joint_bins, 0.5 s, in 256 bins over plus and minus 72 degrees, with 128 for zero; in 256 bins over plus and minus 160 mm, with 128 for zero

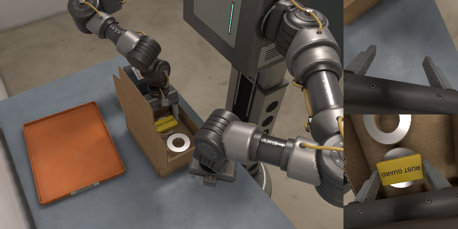R joints 78 2 -107 117 -66 -25 112, 328 27 902, 1 24 -97, 100 -3 0, 78. L joints 92 61 -104 128 -74 7 21, 351 331 989, -18 -19 -97, -71 71 0, 89. Torso joints 826. Base. Camera 675 690 1805, -32 -57 -76, -86 51 -2

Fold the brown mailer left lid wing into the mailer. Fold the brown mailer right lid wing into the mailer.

129 128 128 128 128 128 129 206 128 128 128 128 128 128 128 207 128 128 128 128
